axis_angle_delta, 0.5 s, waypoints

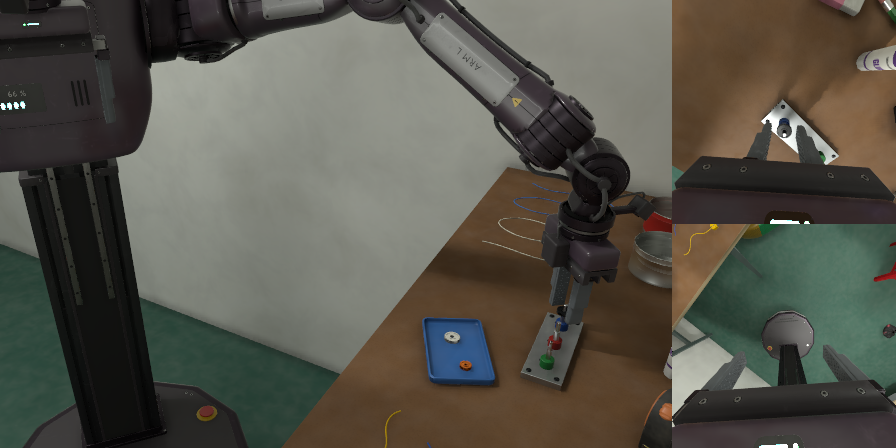R 308 15 338, 0 0 -100, 0 -100 0, 110. L 502 630 48, 0 -1 -100, 98 -17 0, 34. Camera 1069 57 581, -82 32 -48, 37 93 0

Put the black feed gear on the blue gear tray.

right position: 0.0 0.0 0.0; rotation: 0.62 -0.78 0.05 0.1
left position: -0.1 -0.1 0.0; rotation: 1.00 -0.05 -0.06 0.2; gripper: 0.0
